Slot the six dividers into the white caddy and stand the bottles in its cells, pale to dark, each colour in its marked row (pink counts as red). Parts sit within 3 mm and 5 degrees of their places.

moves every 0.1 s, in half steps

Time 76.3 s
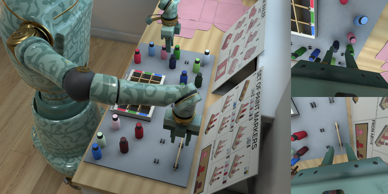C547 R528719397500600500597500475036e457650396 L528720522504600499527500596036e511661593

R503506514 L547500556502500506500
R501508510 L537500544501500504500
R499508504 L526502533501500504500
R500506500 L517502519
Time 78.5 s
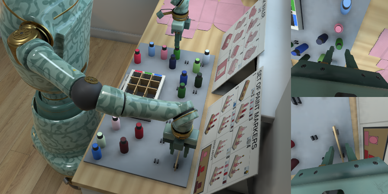C547 R528740398500600500596500472036e460660398 L537722532500600500528500596036e509663600

R499510503
R499504503
hold
hold
R500498500500500500464
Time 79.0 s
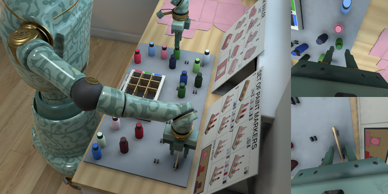C547 R528741398500600500596500472036e460661398 L537722532500600500528500596036e509663600

hold
hold
R498500501
R498496501e503492503
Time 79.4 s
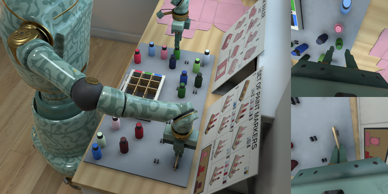C547 R529741398500600500596500472003e460661398 L537722532500600500528500596036e509663600

R498476501
R497448503500496500500
R489426517500488500500
R481416536500476500500
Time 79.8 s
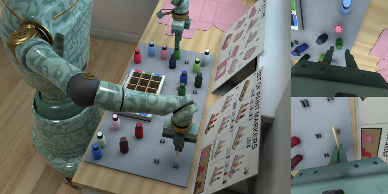C547 R528731400501600500597499476003e458655396 L537722532500600500528500596036e509663600

R467430558500462500500
R458450574499450503500
R454472582499444503500
R454486586501442502500
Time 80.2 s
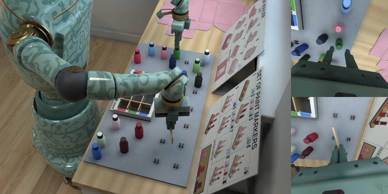C547 R520720414500600499599500510003e453647393 L537722532500600500528500596036e509663600

R453494589503440501500
R453498589503440501500e501490504
R453500589500442500500
R451500589500442500500
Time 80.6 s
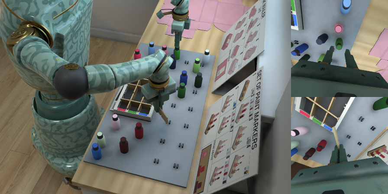C547 R509719434500600500585500553003e453644393 L537722532500600500528500596036e509663600

R452500587501442502500
R452500587501442502500
R454502588500442500500
R456508585500444500500
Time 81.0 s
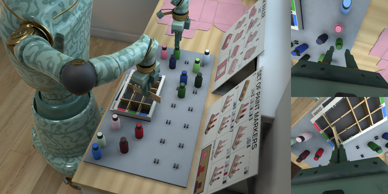C547 R499719453500600499554500584003e457644398 L537722532500600500528500596036e509663600

R461518571503454501500
R470528553503464501500
R483534531500478500500
R492532513500492500500
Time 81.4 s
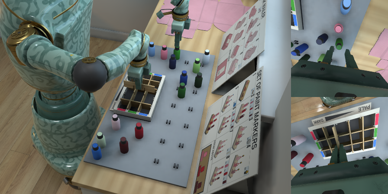C547 R493725465500600500528500596003e463648403 L537722532500600500528500596036e509663600

R497522503
R497512499
R499506498
R500502500
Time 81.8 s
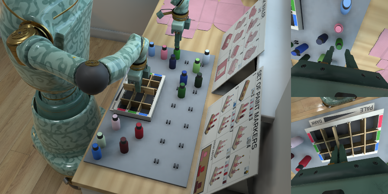C547 R492729465500600500528500596003e464651403 L537722532500600500528500596036e509663600

hold
R498500501
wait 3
R499504498501500502500 L497502499
R499512498502500506500 L497508499
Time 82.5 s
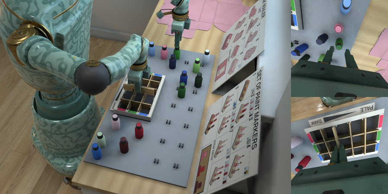C547 R492729465499600500528500596003e464651403 L536722532500600500528500596036e509663600

R498514501502500506500 L497514499
R498512501502498506500 L499518498e501518497
R498508501 L498522501
R498506501501500502500 L498522501
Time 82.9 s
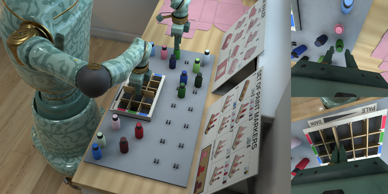C547 R492732465495600502527500596003e464654403 L536726532500600500528500596036e509666599

R497504499501502502500 L498516501
R497502499501504502500 L500512500
R497504497500504500500 L500508500
R499502496499504498500
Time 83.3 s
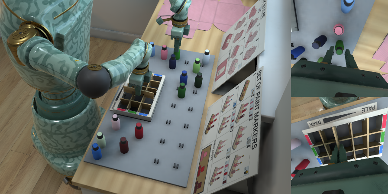C547 R492733465495600502528499596003e464654403 L536730532500600500528500596036e509668599

R501502497497500497500 L498500501
R505504496496498495500
R504504501 L500500500
R503502501499502496500
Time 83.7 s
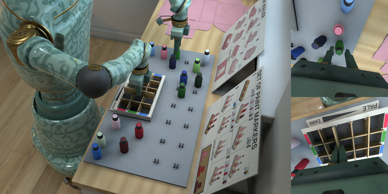C547 R493734465497600501528500596003e465654403 L536730532500600500528500596036e509668599

R501502504499504496500
R501504504499504498500
R501504502501502497500
R498504501501498497500
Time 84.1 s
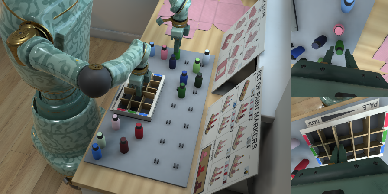C547 R493735465498600500529500596003e465654404 L536730532500600500528500596036e509668599

R498504501
R497502499499498498500
hold
R498498501
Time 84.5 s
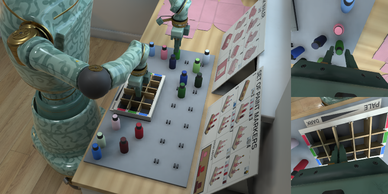C547 R493735465500600500528500596003e465655403 L536730532500600500528500596036e509668599

hold
hold
R498506501
R498512501
R498516501
